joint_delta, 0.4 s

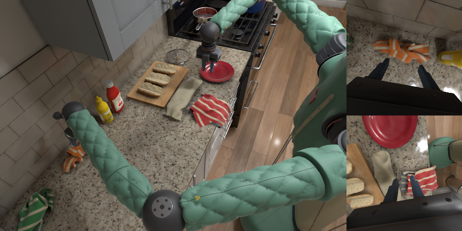R joints 109 58 -106 127 -83 83 -14, 613 -237 613, 0 0 -100, -99 14 0, 31. L joints 89 37 -89 69 81 -71 24, 1052 304 574, 34 -5 -94, -14 -99 0, 77. Torso joints 713. Base. Camera 411 681 1366, 27 -58 -76, -94 -33 -8

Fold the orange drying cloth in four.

R500500500499500500500500 L493480503485489512509475 B500500500
